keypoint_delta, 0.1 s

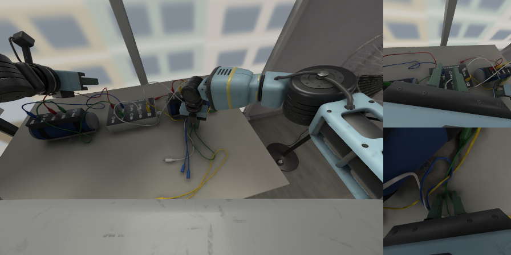R 11 490 367, 1 100 1, 98 -1 -18, 24. L -346 257 380, 7 58 81, 100 0 -9, 25. Base. Head 0 54. Camera 1304, 0 81 59, 100 0 0

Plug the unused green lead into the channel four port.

R500503500 L500500500 B500500500
